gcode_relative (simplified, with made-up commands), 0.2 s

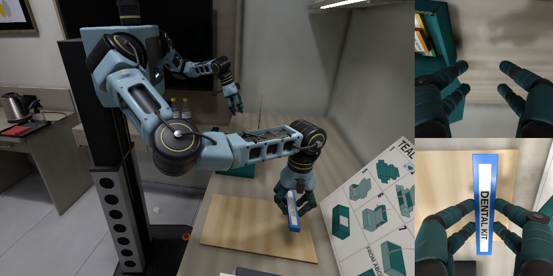R 527 -317 923, 1 0 -100, 98 -19 1, 20, tips 18 -17 131, 19 19 131, -19 19 131, -19 -18 131. L 426 231 1011, 37 -6 -93, 14 99 0, 40, tips 19 28 131, 19 -28 131, -19 -28 131, -19 28 131. Base. Camera 311 -790 1389, -3 89 -46, 100 2 -2

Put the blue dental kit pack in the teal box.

T1 G91 G1 X-39.3 Y28.9 Z9.1 A0.0 B0.0 C0.0 S5.3
T2 G91 G1 X0.0 Y0.0 Z0.0 A0.0 B0.0 C0.0 S39.6
